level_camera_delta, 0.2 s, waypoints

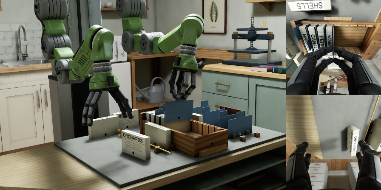R -119 296 1171, 8 99 -12, 82 1 57, 126, tips 18 -74 147, 18 74 147, -18 74 147, -18 -74 147. L 129 262 1347, -20 97 -13, 57 1 -82, 0, tips 18 6 146, 18 -7 146, -18 -7 147, -18 6 147. Base. Camera 446, -1 19 98, 100 3 0

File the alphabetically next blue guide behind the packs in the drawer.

R500500500500500500499t500499500i500500500m500499500r500500500 L500508501500500501500t500493497i500511495m500513494r500485493 B500500500
